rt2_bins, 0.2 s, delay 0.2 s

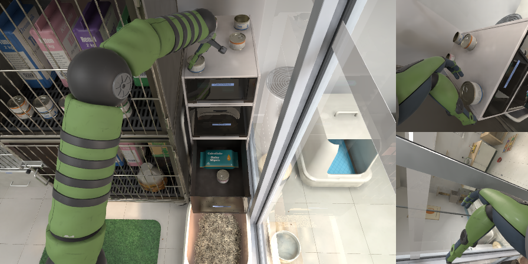R 504 71 1219, 35 93 10, 89 -30 -34, 118, tips 15 -28 141, 23 110 144, 6 110 144. L 292 938 1076, -38 18 -91, -42 -91 0, 102, tips 16 18 143, 23 -99 144, 6 -99 144. Camera 356 158 1681, -7 59 -81, 100 4 -6

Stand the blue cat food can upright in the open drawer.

0 128 128 128 128 128 128 0 128 128 128 128 128 128 128 128 128 125 129 120 128 128 128 62 128 127 128 128 131 128 128 131 128
